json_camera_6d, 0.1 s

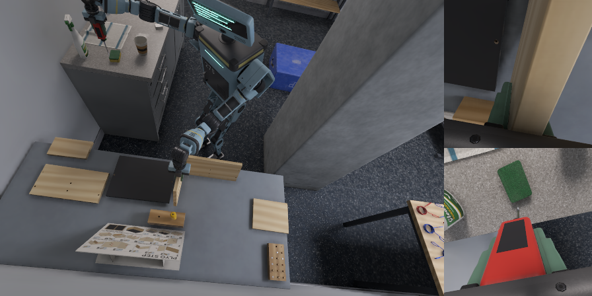R -751 -717 1311, -15 47 87, 99 15 9, 42. L -244 174 1208, -16 68 72, 98 15 8, 18. Base. Camera 2058, 15 -47 -87
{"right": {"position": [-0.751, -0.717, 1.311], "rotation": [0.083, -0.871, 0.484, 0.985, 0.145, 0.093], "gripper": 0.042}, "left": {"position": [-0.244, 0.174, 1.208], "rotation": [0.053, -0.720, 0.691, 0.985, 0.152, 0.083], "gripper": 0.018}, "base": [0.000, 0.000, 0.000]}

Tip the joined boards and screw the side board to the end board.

{"right": {"position": [-0.751, -0.717, 1.309], "rotation": [0.083, -0.872, 0.483, 0.985, 0.145, 0.093], "gripper": 0.032}, "left": {"position": [-0.248, 0.194, 1.215], "rotation": [0.038, -0.674, 0.738, 0.985, 0.151, 0.088], "gripper": 0.000}, "base": [0.000, 0.000, 0.000]}
